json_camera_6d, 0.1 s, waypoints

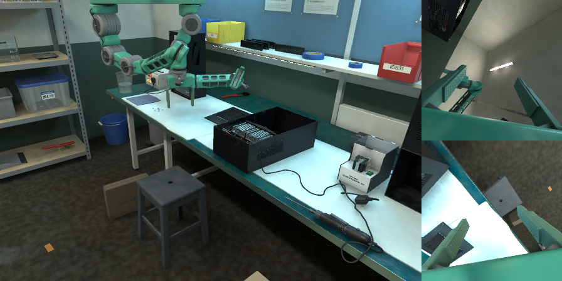R -145 -174 1463, -1 90 44, -96 11 -24, 104. L 152 -351 1695, -3 12 -99, 41 -90 -12, 104. Base. Camera 1454, 1 -90 -44
{"right": {"position": [-0.145, -0.174, 1.463], "rotation": [0.263, 0.425, -0.866, -0.965, 0.107, -0.241], "gripper": 0.104}, "left": {"position": [0.152, -0.351, 1.695], "rotation": [0.910, 0.414, 0.023, 0.413, -0.902, -0.123], "gripper": 0.104}, "base": [0.000, 0.000, 0.000]}

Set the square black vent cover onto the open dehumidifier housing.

{"right": {"position": [-0.145, -0.173, 1.464], "rotation": [0.263, 0.426, -0.866, -0.965, 0.106, -0.241], "gripper": 0.104}, "left": {"position": [0.188, -0.303, 1.733], "rotation": [0.969, 0.246, 0.014, 0.240, -0.931, -0.274], "gripper": 0.104}, "base": [0.000, 0.000, 0.000]}
